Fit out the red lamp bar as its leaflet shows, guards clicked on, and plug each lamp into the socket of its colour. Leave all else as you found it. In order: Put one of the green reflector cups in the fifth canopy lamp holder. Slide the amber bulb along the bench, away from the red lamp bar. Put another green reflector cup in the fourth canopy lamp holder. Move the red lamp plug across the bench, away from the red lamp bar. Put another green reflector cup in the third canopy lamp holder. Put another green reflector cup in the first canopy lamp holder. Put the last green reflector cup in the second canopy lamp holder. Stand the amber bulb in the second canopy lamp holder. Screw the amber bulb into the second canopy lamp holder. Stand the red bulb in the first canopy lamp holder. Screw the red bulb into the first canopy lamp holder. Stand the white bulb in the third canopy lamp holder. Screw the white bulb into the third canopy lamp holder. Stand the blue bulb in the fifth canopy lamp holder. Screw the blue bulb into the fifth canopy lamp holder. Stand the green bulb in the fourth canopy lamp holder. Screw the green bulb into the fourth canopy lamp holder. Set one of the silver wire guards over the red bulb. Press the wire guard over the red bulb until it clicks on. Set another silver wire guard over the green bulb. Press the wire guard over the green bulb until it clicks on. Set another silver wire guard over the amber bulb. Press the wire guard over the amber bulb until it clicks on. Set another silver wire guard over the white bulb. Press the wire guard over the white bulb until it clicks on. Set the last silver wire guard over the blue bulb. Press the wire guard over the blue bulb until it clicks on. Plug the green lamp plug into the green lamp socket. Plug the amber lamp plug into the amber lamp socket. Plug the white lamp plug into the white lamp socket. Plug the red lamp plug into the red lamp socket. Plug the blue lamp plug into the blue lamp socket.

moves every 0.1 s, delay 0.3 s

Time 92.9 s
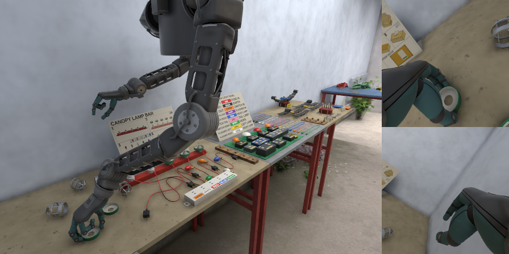C519 R397565491454581465435442451016t515525625i515569626m507544574r490540566e500510574 L410642403500600500574500567056t515489625i524419626m506419626r490460566e502544394

Lt501483498i499508499m500509498r500500497
Lt501480498i499509499m500509498
Lt501478497i499511499m500512498r500500497
Lr500500497
Li499511499
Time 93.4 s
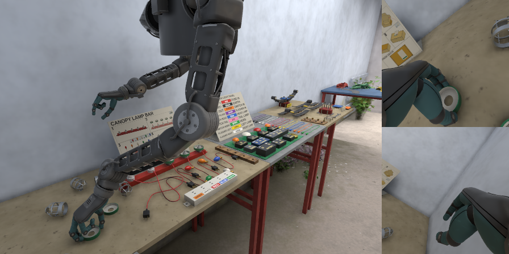C519 R397565491454581465435442451016t515525625i515569626m507544574r490540566e500510574 L410642403500600500574500567053t515489624i524421625m506421625r490460564e502544394

Lr500500497
hold
Lr500499497
hold
L500497500
L500495500r500499499e501499494
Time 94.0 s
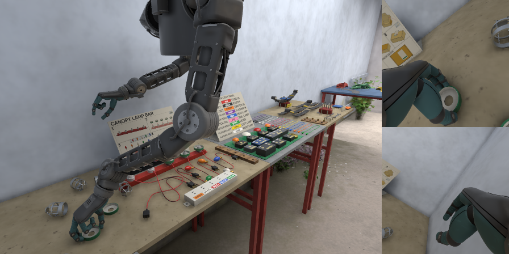C519 R397565491454581465435442451016t515525625i515569626m507544574r490540566e500510574 L410642403500600500574500567052t515488625i524422625m506422626r490460559e502544394

L501490501
L501485503500502500500
L502477511500506500500r499499499
L505472517500509500500
L506467526500514500500
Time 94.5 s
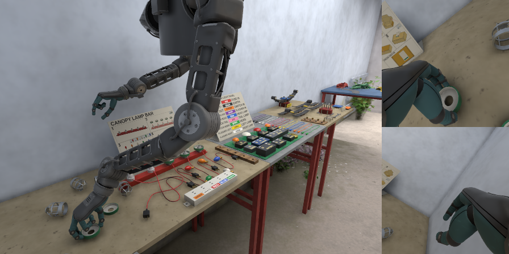C519 R397565491454581465435442451016t515525625i515569626m507544574r490540566e500510574 L410639403500600500574500567052t515488625i524422625m506422626r490458557e503544392

L507465532500518500500
L509466540500522500500
L511469546501524500500e506497487
L512473551501525500500e500497490
L511477552500525500500e496498495
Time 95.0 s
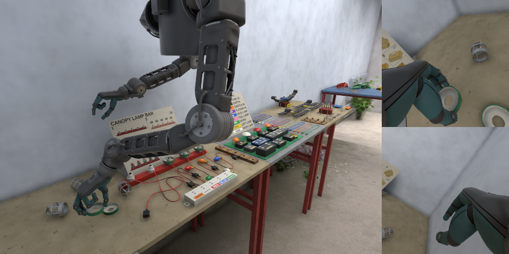C519 R397565491454581465435442451016t515525625i515569626m507544574r490540566e500510574 L412624414499600500587501549052t515488625i524422625m506422626r489457556e510544387

L512482555500524500500e493500501
L512485557500524500500
L512489557501525500500
L513493557501525499500
L512498555500524499500
